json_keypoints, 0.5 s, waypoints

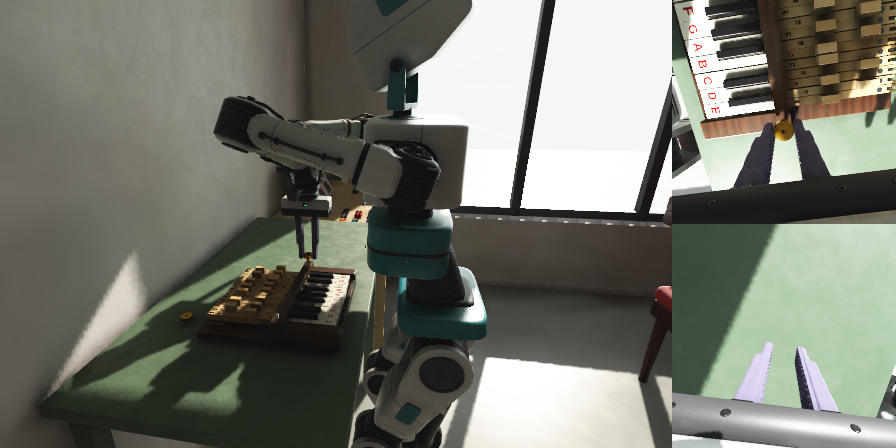R 420 -300 151, 0 0 -100, -100 -2 0, 32. L 314 -37 93, 0 0 -100, 100 3 0, 27. Base. Camera 47 871 525, 19 -92 -34, -98 -20 -1
{"right": {"points": [419.8, -299.5, 271.0, 445.6, -299.1, 151.0, 393.7, -300.2, 151.0]}, "left": {"points": [313.4, -37.3, 213.4, 337.3, -36.3, 93.4, 290.4, -37.5, 93.3]}, "base": [0.0, 0.0, 0.000]}

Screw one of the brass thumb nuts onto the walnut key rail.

{"right": {"points": [419.7, -299.5, 271.0, 445.6, -299.0, 151.0, 393.7, -300.2, 151.0]}, "left": {"points": [313.9, -35.9, 201.6, 344.0, -35.6, 81.7, 284.1, -37.2, 81.6]}, "base": [-0.1, 0.0, 0.000]}
